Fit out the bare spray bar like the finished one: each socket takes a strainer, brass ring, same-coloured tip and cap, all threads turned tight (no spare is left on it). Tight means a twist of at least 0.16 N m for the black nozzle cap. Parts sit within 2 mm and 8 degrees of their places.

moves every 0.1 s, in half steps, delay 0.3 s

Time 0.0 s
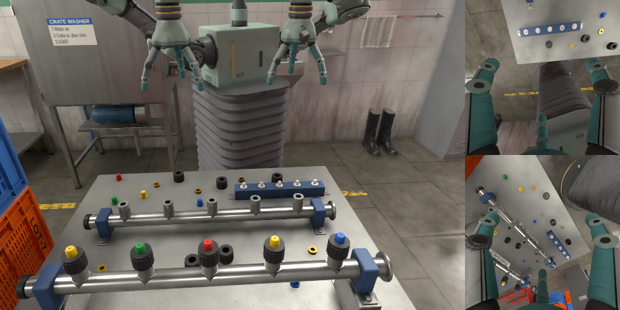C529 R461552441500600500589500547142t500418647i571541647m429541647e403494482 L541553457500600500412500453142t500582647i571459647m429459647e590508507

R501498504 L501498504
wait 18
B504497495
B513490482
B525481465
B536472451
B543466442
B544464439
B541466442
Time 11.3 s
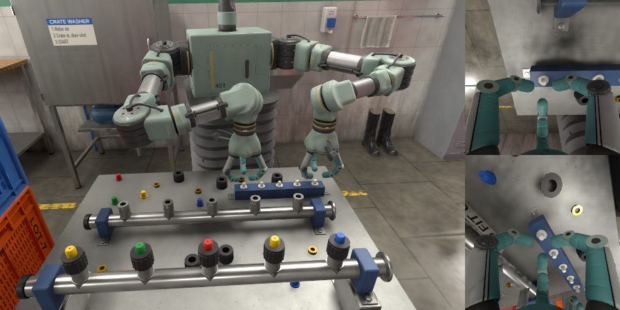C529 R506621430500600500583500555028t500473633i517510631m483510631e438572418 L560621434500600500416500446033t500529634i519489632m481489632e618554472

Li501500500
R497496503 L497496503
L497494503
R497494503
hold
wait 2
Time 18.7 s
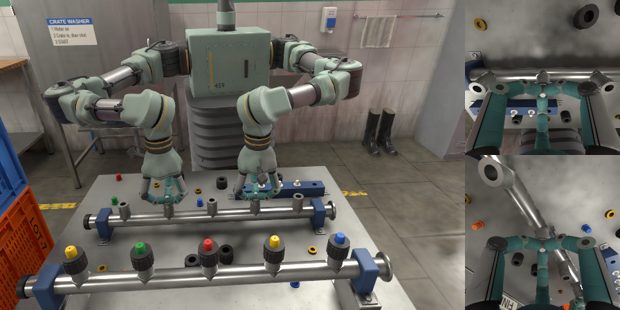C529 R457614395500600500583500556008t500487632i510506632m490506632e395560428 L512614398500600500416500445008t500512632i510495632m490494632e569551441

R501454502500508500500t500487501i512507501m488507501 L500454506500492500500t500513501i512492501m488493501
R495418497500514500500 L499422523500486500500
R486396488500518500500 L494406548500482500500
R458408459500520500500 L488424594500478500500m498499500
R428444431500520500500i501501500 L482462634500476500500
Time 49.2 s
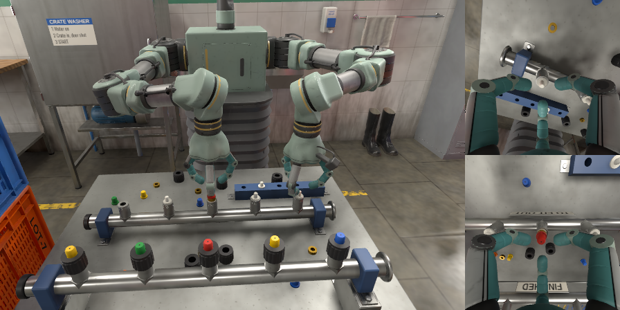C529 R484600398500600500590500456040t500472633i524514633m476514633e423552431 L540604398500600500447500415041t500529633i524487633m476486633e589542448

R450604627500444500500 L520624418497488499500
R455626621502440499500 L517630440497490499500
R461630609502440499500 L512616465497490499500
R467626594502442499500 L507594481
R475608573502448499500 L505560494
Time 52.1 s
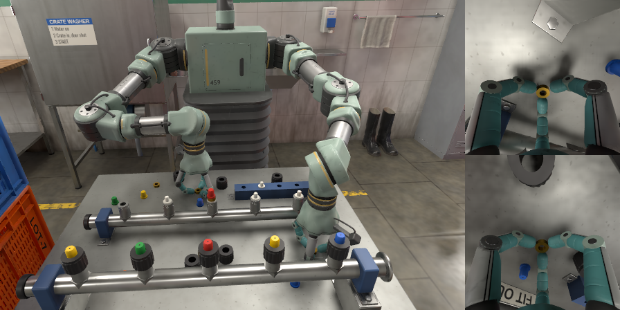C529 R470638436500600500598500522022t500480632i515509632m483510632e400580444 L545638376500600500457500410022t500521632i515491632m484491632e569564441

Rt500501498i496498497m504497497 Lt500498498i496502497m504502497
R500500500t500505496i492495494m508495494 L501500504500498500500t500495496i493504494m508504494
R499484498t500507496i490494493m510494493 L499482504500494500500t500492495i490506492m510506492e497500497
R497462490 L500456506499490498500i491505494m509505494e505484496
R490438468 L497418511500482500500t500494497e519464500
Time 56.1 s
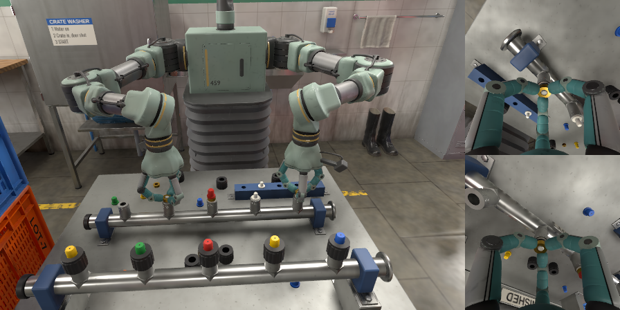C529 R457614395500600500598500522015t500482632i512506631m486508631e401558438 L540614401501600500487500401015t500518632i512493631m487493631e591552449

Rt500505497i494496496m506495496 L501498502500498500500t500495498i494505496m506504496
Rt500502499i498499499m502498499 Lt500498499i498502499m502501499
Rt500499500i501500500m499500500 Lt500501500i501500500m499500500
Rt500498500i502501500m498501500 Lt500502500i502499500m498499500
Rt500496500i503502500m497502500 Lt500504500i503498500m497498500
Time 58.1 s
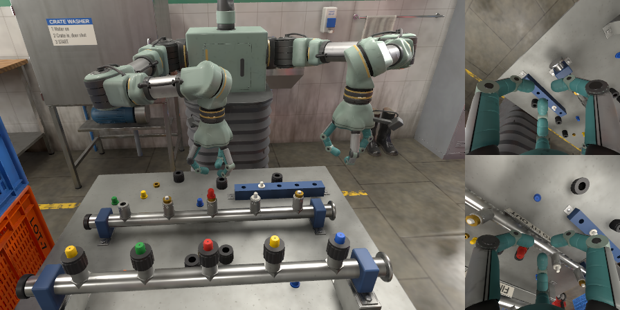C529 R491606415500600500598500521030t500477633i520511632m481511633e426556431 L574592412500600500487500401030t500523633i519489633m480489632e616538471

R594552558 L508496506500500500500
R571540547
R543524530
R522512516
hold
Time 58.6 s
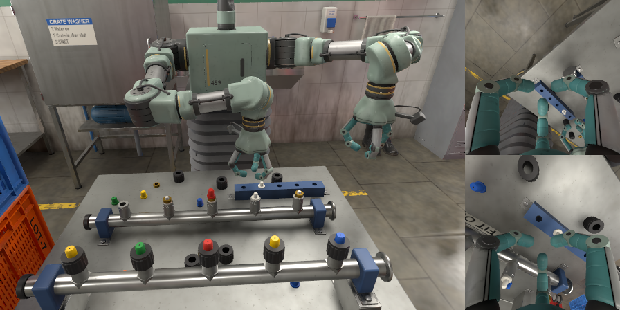C529 R516619429500600500598500521030t500477633i520511632m481511633e446567432 L583592415500600500487500401030t500523633i519489633m480489632e619538475

hold
R499498503
hold
hold
hold
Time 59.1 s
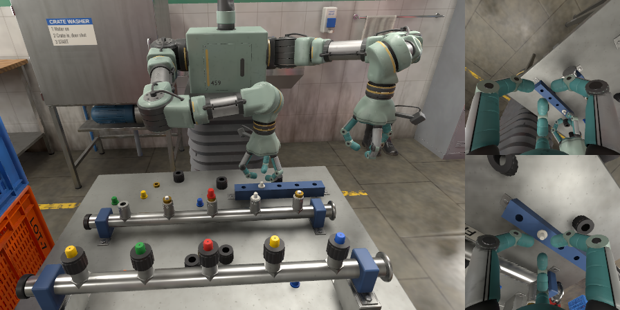C529 R519621431500600500598500522030t500477633i520511632m481511633e449568433 L583592415500600500487500401030t500523633i519489633m480489632e619538475

R497498503
L496496501
R494498502
hold
L497496503
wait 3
R499520503t500506500i496498500m504498500 Lt500508500i507496500m493495500
R499540503 Lt500509501i509495501m492495501
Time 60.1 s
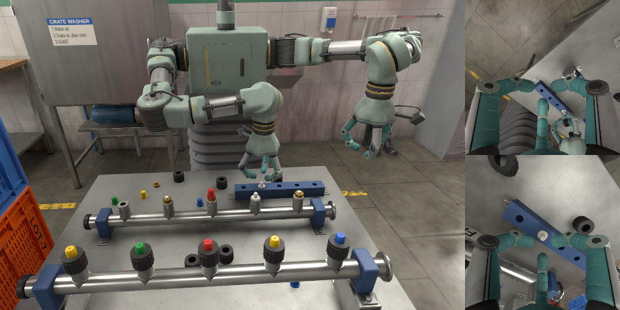C529 R519621431500600500598500521030t500477633i520511632m481511633e448568433 L582592415500600500487500401030t500523633i519489633m480489632e619538475

R499548503i496498500m504498500
R499538503t500504500i496498500m504497500 Lt500503500
R499522503t500503500i496498500m504497500 Lm498499500
Rt500503500i496498500m504497500
Rt500504500i496498500m505498500
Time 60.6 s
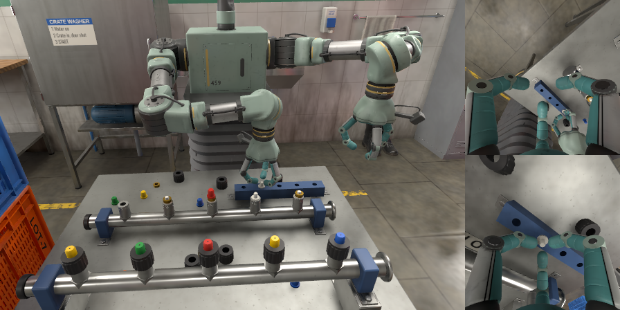C529 R519628431500600500598500521018t500484633i515509632m485508633e448572434 L582592415500600500487500401048t500532633i528484633m473484633e619538475

Rt500504500i496498500m505498500
Rt500504500i496497500m505498500
R498494501t500499500i496497500m500500499 L495498504
R499478503t500501499i499499499m502499498 L480502509
R497456503t500504497i496498496m506497495 L458506513
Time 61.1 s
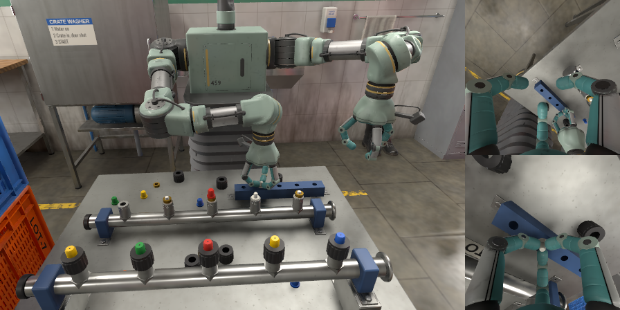C529 R519628431500600500598500521007t500488633i510506633m491506634e448573434 L582592415500600500487500401049t500532633i528484633m472484633e619538475

R496424501t500507496i493496494m509495494 L428514523
R492396501 L400522530
R476372491 L372530539
R455360483m507495496 L355536544
R421368470 L341540548
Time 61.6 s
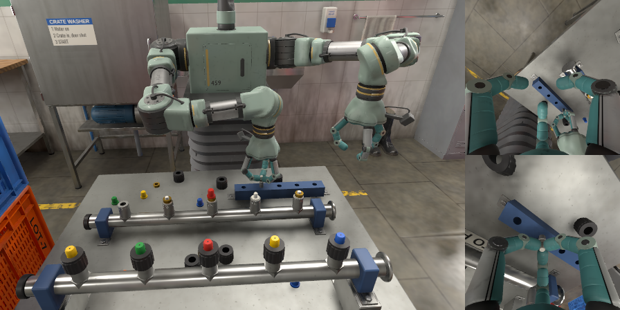C529 R518620431500600500598500521005t500489632i509505632m492505632e448567432 L574594418500600500487500401049t500532633i528484633m472484633e617539473

R394384458 L338542552
R371410451 L336542552
R358430444 L336542552e398548417
R349452441 L336540550e386552419
R346466438 L336540552
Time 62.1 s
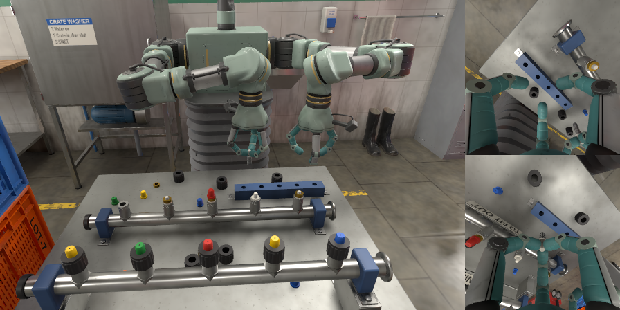C529 R502595424500600500598500521005t500489632i509505632m492505633e435550430 L542603427501600500487500401049t500532633i528484633m472484633e606545459

R343480437 L336540552
R341490437e381494536 L336542552
R341498437e389500540 L336542552
R341506437e396500544 L338542552
R341512437e405500545 L338542552
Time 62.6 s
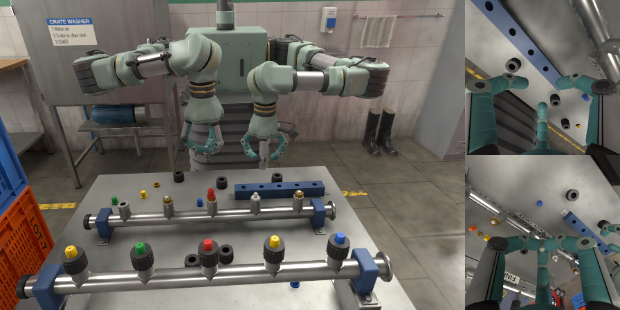C529 R475590412501600500598499522005t500489632i509505632m492505633e409544435 L513611435501600500487500401049t500532633i528484633m472484633e582554444

R346518438 L338542552
R356524443 L340540551
R370530449 L342540550
R395532460 L349538548
R421530470i493497496m506494495 L363536546
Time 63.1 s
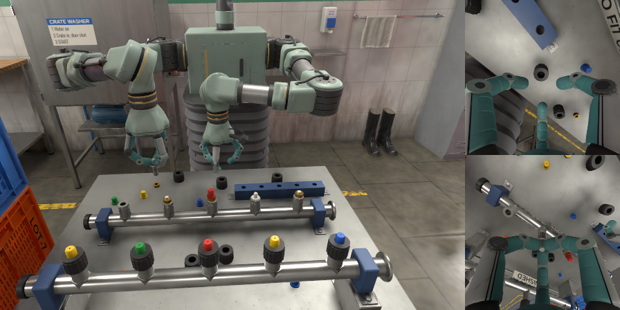C529 R445592400501600500598499521005t500489632i509505632m492505633e390544443 L481619444501600500487500401049t500532633i528484633m472484633e550562438

R455522483 L388528538
R479512492 L414522532
L447512519
hold
L491500505
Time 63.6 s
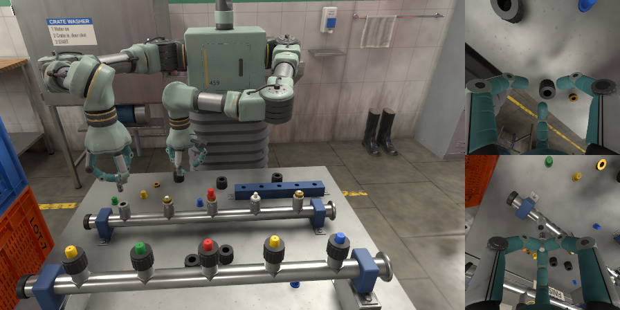C529 R429598393501600500598499522005t500489632i509505632m491505633e384546447 L454627453501600500487500401049t500532633i528484633m472484633e524567441

hold
hold
hold
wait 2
R505496503 L505498503
L507498502
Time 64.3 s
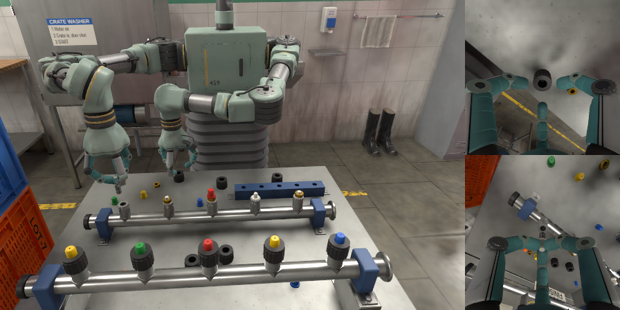C529 R429598393500600500598500521005t500489632i509505632m491505633e384547447 L451627453500600500487500401049t500532633i528484633m472484633e521568442

R507496502
R505496503
hold
hold
R503514503 L501524502t500497499i497502499m503502499
R503532501 L501548502t500495499i496502499m504502499
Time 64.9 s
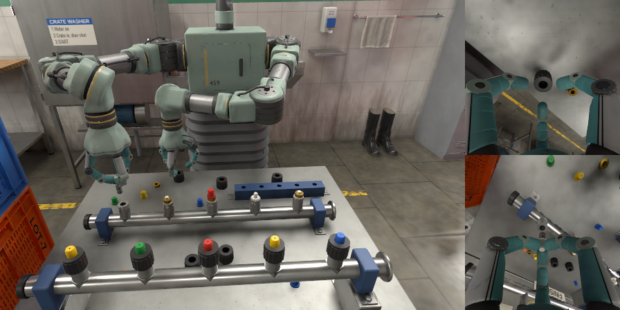C529 R429598393500600500598500521005t500489632i509505632m491505633e385547447 L452627453500600500487500401049t500532633i528484633m472484633e521568442

R503542501 L503556501t500496500e499546511
R503538501i494496495 L503546501i495503500m504502500
R503532501 L503526501t500495500m504502500
R503526503 Lt500494500i496503500m504502500
R503530503 Li495503500m504503500
R501536504 L503496501500498500500t500497500i495503500m504503500
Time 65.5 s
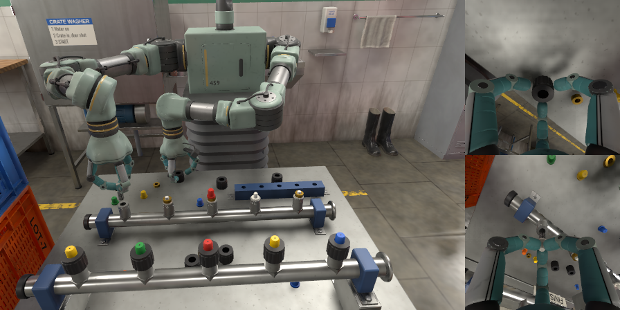C529 R430605393500600500598500522005t500489632i509505632m491505633e385551447 L452635453500600500487500401039t500528633i523486633m476486632e521574443

R501538504 L505480496500476500500t500501499i498501499m501501499
R501534502 L510460486500446500500t500498498i495503496m505503497
R501522502 L523440461500410500500t500494496i491505493m510505494
L541426432500382500500t500493496i490506493m511505493e542464480
R503502503 L559416401500366500500m510505494e558460477
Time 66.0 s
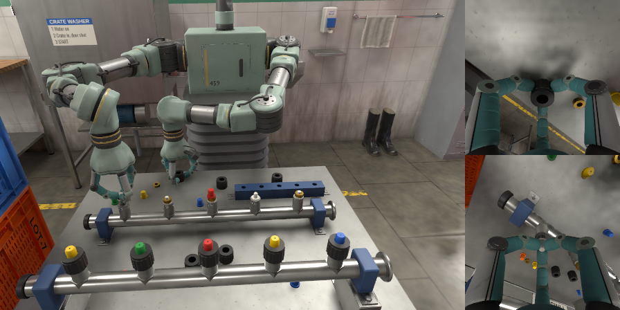C529 R430612393500600500598500522005t500489632i509505632m491505633e384555447 L452635453500600500493500400031t500524633i520489633m479488633e522574443

L571408379500358500500i491505495
L579406366500354500500e567448479
L582408361500354500500e559442481
L583410358499354498500
L583412360499354498500e541434489
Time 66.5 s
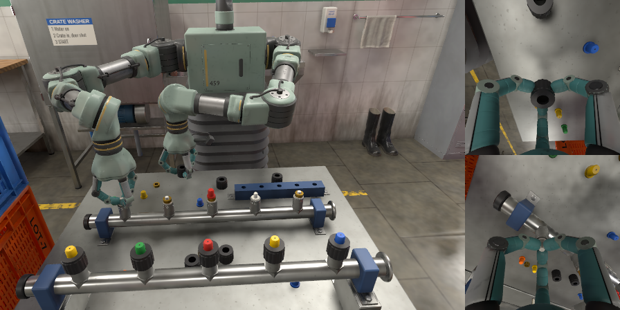C529 R430614393500600500598500521005t500489632i509505632m491505633e384556447 L461621437500600501567500425029t500523631i519490632m481489631e532567439

L579416366499354498500e527436493
L574424378498356501500
L562436398498372501500
L550450421498394501500
L531468452500430500500
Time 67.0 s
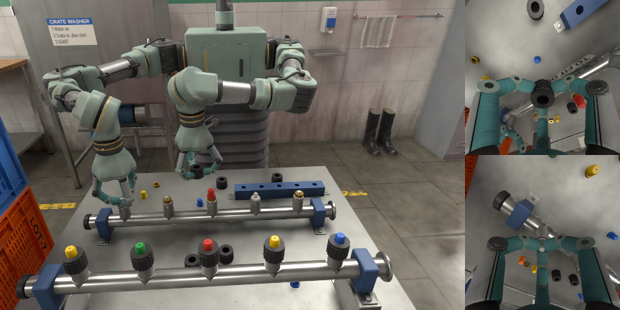C529 R430614393500600500598500521005t500489632i509505632m491505633e384556447 L477604409500600501599499514029t500523631i520490632m481489631e541555437

L517482476
L506492494497484499500
hold
hold
hold
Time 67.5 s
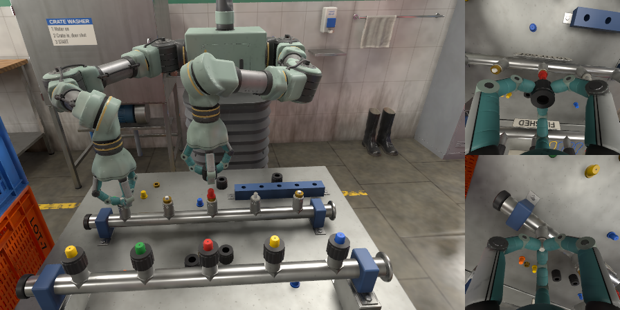C529 R430614393500600500598500521005t500489632i509505632m491505633e384556448 L484597396500600501575499566029t500523631i520490632m481489631e541551437

Rt500504497i496497497m505496496 L503524503m508506495
Rt500501499i499499499m502499499 L503548503
Rt500499500i501500500m499500500 L503564503
Rt500498500i502501500m498501500 L503564503
Rt500497500i503502500m497501500 L501558504
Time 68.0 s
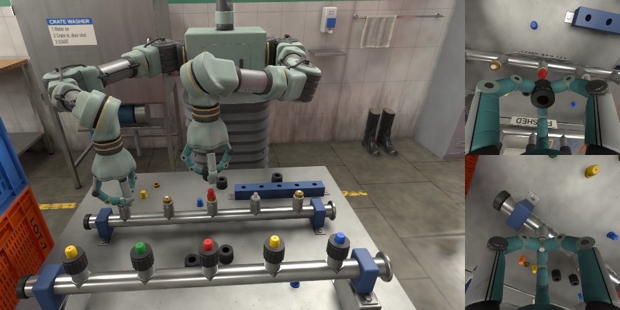C529 R430614393500600500598500521005t500488632i509505632m491505633e384556447 L484598396500600500574500567029t500523631i519490632m481489631e541553437

R501492502t500496500i503502500m496502500 L501552504
R501476504t500488500i510506500m489507500 L501542504
R502454506t500487500i512507500m487508500 L503534503
R505424522 L503524501
R506408544 L503516503500504500500
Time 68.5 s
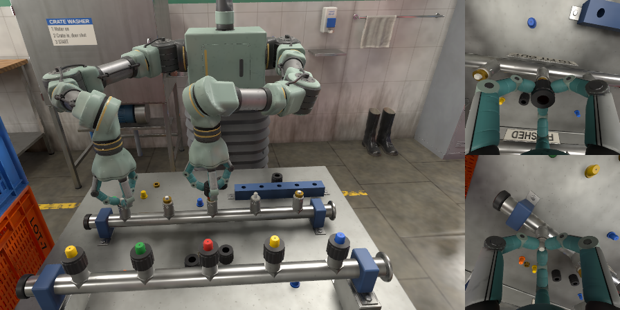C529 R430614393500600500598500522014t500484633i513507632m488507633e384556447 L484610396500600500574500567029t500523631i519490632m480489631e541561438

R511424589 L501508504500528500500
R516462629 L501508504500558500500
R518510656 L501502502501596502500e499474496
R519550664 L503502501501624502500
R519578660 L503502501500644500500
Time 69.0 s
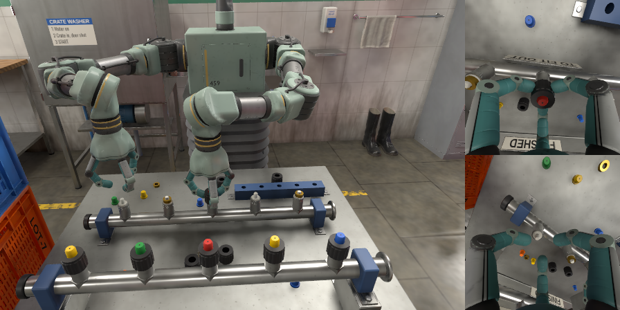C529 R431600403500600499598500521040t500472633i524514632m476514633e379549451 L484615396500600500581500558029t500523631i519490631m480490631e541562438

R519598651 L503502501500652500500
R516604636 L503500503500656500500
R514604617 L503500503500658500500
R511594587502500499500 L503500503500658500500
R509580560 L503502501500658500500
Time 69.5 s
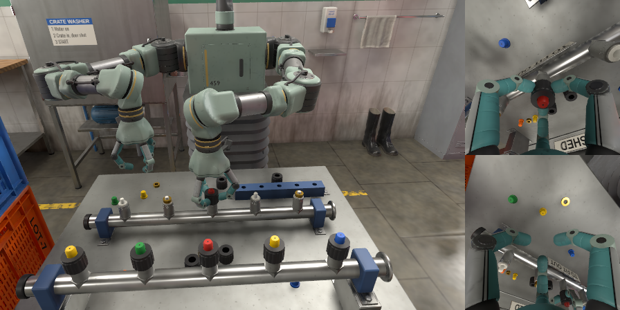C529 R434615433500600499598500521040t500472633i524514632m475514633e370560461 L484615397500600500596500473029t500523631i519490631m480490631e542556437

R507552534 L503500501500658500500
L503500501500658500500e494486500
L503500501500658500500
L503500503500658500500
L503500501500658500500
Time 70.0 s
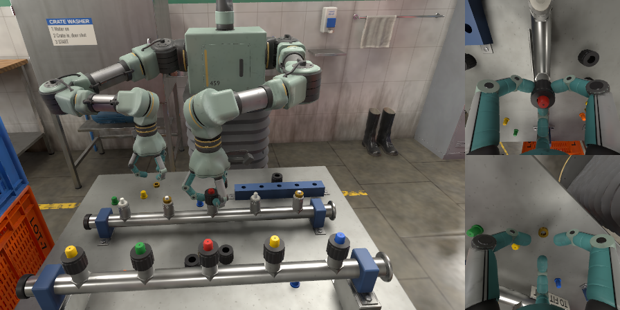C529 R435629445500600500598500521040t500472633i524514632m475514633e368569465 L484615397500600500535500406029t500523631i519490631m480490631e542551437

R501498502 L503500503500658500500
L501500502500658500500
L501500504500658500500
L501500504500658500500i492506495
L503500503500658500500
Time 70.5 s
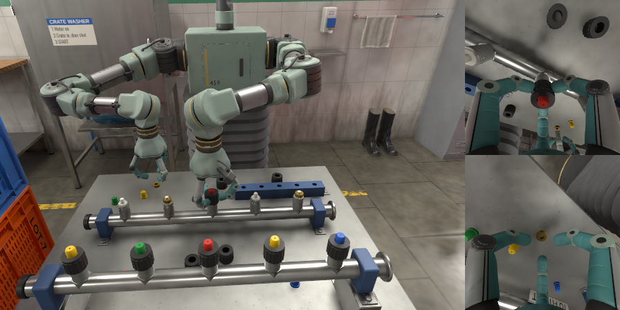C529 R435630445500600500598500521040t500472633i524514632m475514633e368569465 L485615397500600500436500423029t500523631i519490631m480490631e542547437

L503500501500658500500
L501502502500658500500
L501500502500658500500e490498501
L501500502500658500500
L501500502500658500500
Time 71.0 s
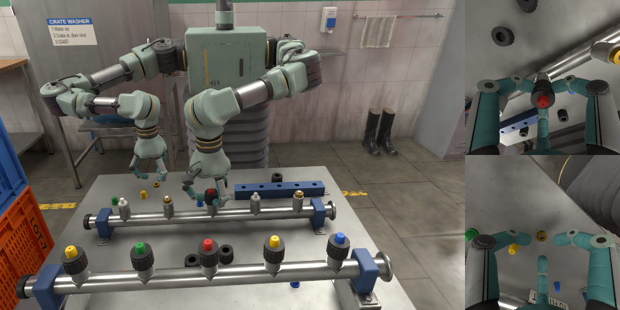C529 R435630445500600500598500521040t500472633i524514632m475514633e368569465 L484615396500600500401500516029t500523631i519490631m480490631e542544437

L503500501500656500500
L503500501500640500500
L503500501500618500500
L503500501500578500500
L503500503498544501500
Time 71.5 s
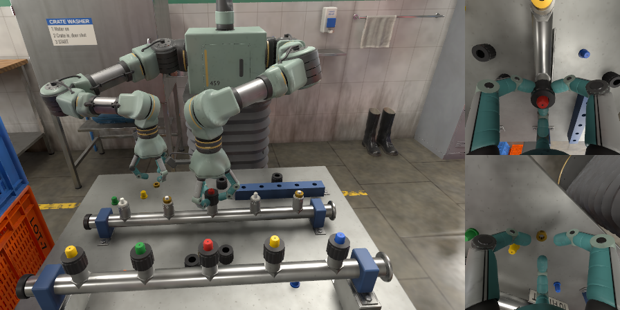C529 R435629445500600500598500521040t500472633i524514632m475514633e368569465 L484615396500600500472500596029t500523631i519490631m480490631e541542437

hold
hold
hold
hold
R503524501t500507500i496498500m505497500 Lt500497499i496503498m505502498
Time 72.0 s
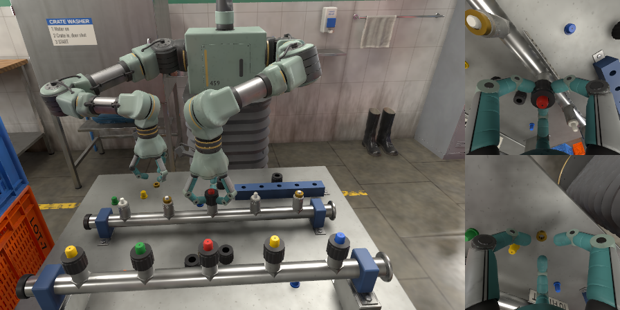C529 R435629445500600500598500521040t500472633i524514632m475514633e368569465 L484615396500600500506500600029t500523631i519490631m480490631e541541437

R503548501 Lt500501500i499500500m501500500
R503556501 Lt500502500i501499500m499499500
R501546502t500503500i496498501m505497500 Lt500503500i502499500m497499500
R501526502t500502500i496498500m505497500 L503500501500498500500t500503500i503498500m497498500
Rt500502500i496498500m505497500 L503498501500492500500t500503500
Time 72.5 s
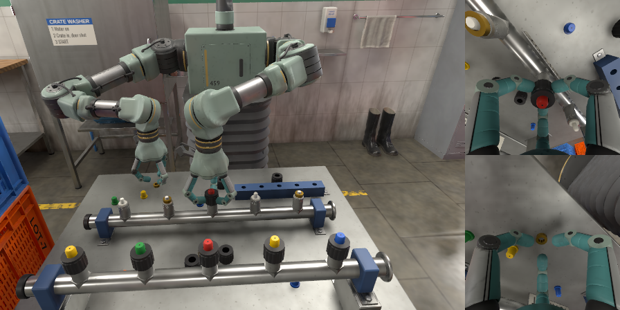C529 R435635445500600500598500521030t500478633i521512632m480512633e369572465 L484615396500600500507500600031t500524631i520489632m480489631e541541437

Rt500503500i495497500m505498500 L501496502500470500500
Rt500503500m504498500 L501496504500442500500t500501501i502499501m499499501
Rt500503500i496498500m504498500 L501498504500404500500i501498501m499499501
Rt500499500i499500500m500499500 L501498504500372500500i501498501
Rt500502499i496498498m504498498 L503498501500352500500m499499501
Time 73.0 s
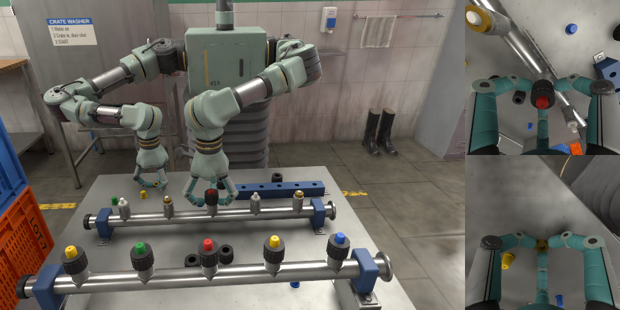C529 R435638445500600500598500521018t500482632i515509632m487508632e369574466 L484615396500600500489500599039t500528632i524487632m477487632e540542437

R501498502t500505497i492496495m507496495 L501496502500342500500t500501500e500520500
R500484500t500507496i490494493m510494493 L501496502500338500500
R499466492 L503498503500338500500
R498446467 L503498503498338501500
R496432442 L503496503498338501500
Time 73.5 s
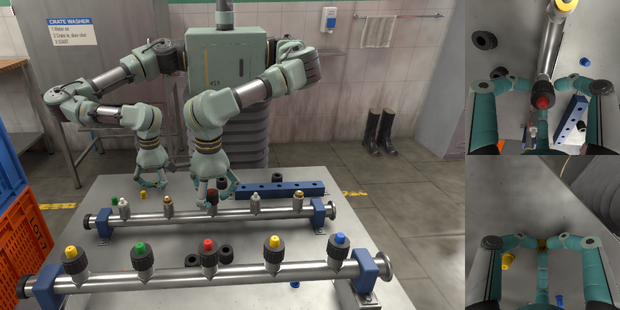C529 R435638445500600500598500521015t500483632i513508632m488507632e369574466 L484616396500600500411500546041t500529632i524486633m476486633e541544437

R493422412 L501496504498338501500
R491418392 L501498502500336500500
R488416378 L501498504500336500500
R487416372 L501498504500336500500
R486418370 L501496504500338500500e497526499
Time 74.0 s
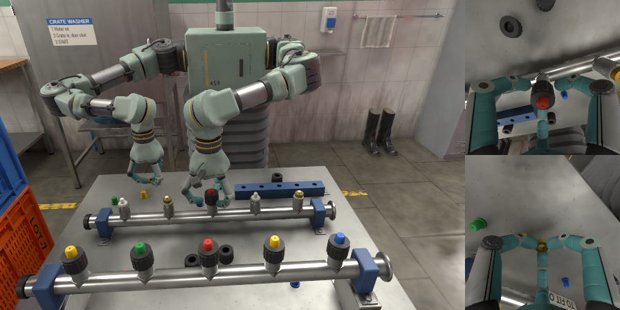C529 R434626433500600500598500521015t500483632i513508632m488507632e370567462 L484615396500600500412500452041t500529632i524486633m476486633e542546437

R486420370 L503496503500338500500
R488426376 L503498503500338500500
R489432386 L503498501500336500500
R491444406 L501498504500336500500
R494456428 L501496504500338500500
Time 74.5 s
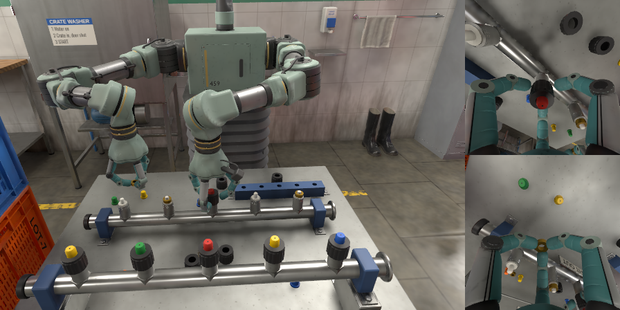C529 R431610405500600501598499521015t500483632i513508632m488507632e377556453 L484615396500600500512500401041t500529632i524486633m476486633e542550437

R496470455 L501496504500338500500
L503498503500338500500e492532501
L503498503500338500500
L503498503500340500500
L501498504500356500500
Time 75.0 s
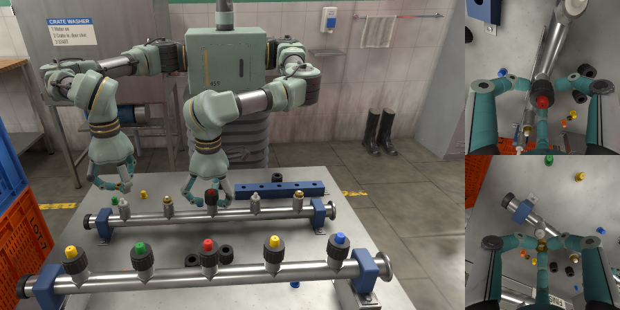C529 R430604394500600501598500521015t500483632i513508632m488507632e384550447 L484615396500600501589500455041t500529632i524486633m476486633e542555437

L501496502500380500500
L501498504500420500500
hold
L503498503500482500500
hold
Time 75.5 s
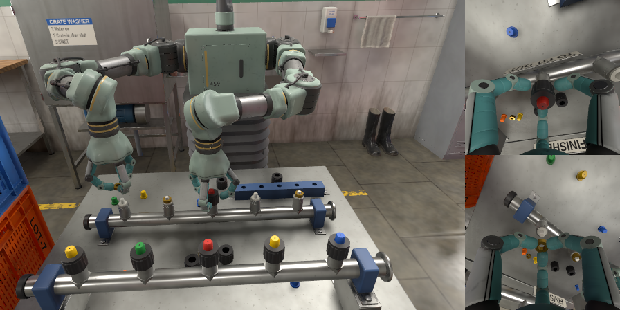C529 R430603393500600500598500521015t500483632i513508632m488507632e384550447 L484615396500600501591500542041t500529632i524486633m476486633e542559437

hold
hold
R503516501i492493494 L501496502t500495501i496502500m504502500
R503532501 L501496502500502500500t500494501i496503500m505502500
R503542503 L501496502500512500500i496503500m505502500
R503540503 L501498504500524500500t500496500i496503500m505503500
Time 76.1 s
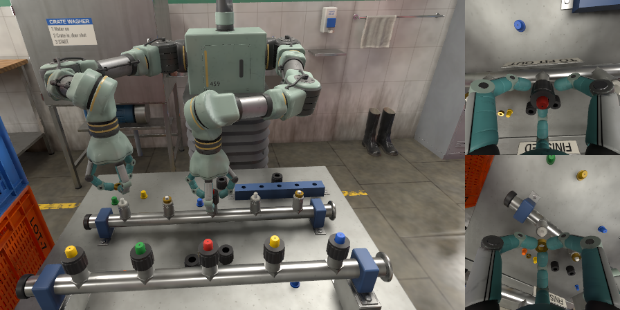C529 R430603393500600500598500521015t500483632i513508632m488507632e384551447 L484615396500600501587500549041t500529632i524486633m476486633e542560437

R503534503 L501498504498546501500t500502500i499500500m504503500
R503530501 L501498504498568501500t500500498i498501498m502501498
R503524501 L501498504500598500500t500496497i494504496m506503496
R503518501 L503498503500622500500t500494496i493505495m508503494
L504496505500638500500t500495498m508503496
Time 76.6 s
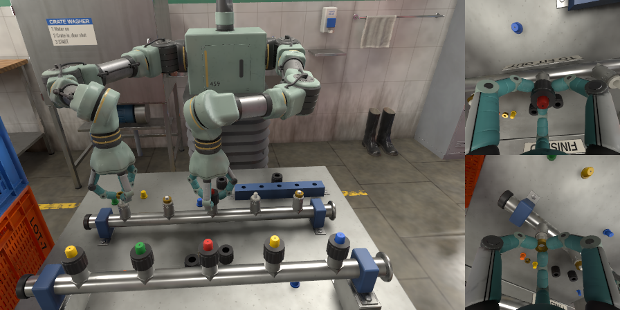C529 R430611393500600500598500521015t500483632i514507632m488507631e385555447 L484615396500600500593500536032t500525633i520488633m480489634e542559437

R503504503 L503496503500646500500t500495498e494484500
Rm508494494 L503496503500650500500i494505496
L503496503500650500500
L503496503500652500500i493506496
L503496503500652500500m508504495
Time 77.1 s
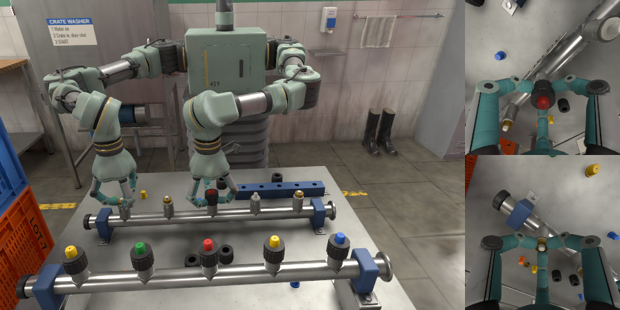C529 R430614393500600500598500521015t500483632i514507632m488507631e385557447 L484616396500600500590500455029t500524632i519488632m481490632e542555437

L503496503500652500500t500495497m509504495
L505496503501650502500t500494497i491507495m510505494
L505496503501650502500i491507494
L504496501501650502500
L504496501500652500500
